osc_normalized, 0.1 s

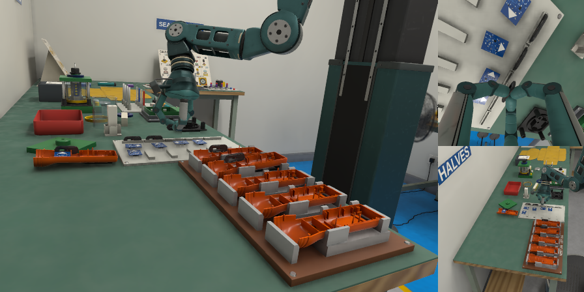R 357 -177 33, 9 -15 -99, 7 -99 15, 2, tips 0 -12 136, 7 4 133, -7 4 133. Base. Camera 537 634 225, -35 -90 -27, -94 34 8

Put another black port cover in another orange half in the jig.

[-0.014, 0.074, 0.083, -0.022, -0.048, 0.006, 1.00, 0.000, 0.007, 0.003, 0.000, 0.000, 0.000, 0.000, 0.000, 0.000, 0.000, 0.000, 0.000]
